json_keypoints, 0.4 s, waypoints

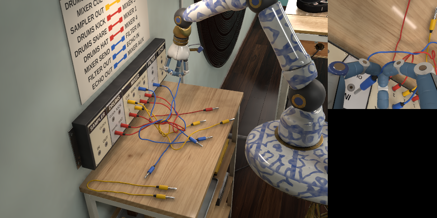R 569 -157 172, 16 0 -99, -14 99 -2, 1, tips 0 -11 132, 7 5 132, -4 3 133. Base. Camera 90 1079 896, 33 -76 -56, -93 -37 -5
{"arm": {"points": [550.2, -157.8, 290.6, 570.7, -167.7, 172.3, 567.8, -147.2, 171.9], "thumb": [0.0, -11.2, 132.2], "index": [7.2, 5.1, 132.2], "middle": [-3.7, 3.5, 133.2]}, "base": [0.0, 0.0, 0.000]}

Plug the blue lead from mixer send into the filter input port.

{"arm": {"points": [556.4, -173.9, 268.5, 577.2, -184.1, 150.3, 574.6, -164.3, 149.8], "thumb": [0.0, -8.2, 130.2], "index": [3.2, 2.1, 129.2], "middle": [0.3, -0.5, 129.2]}, "base": [0.3, 0.0, 0.000]}
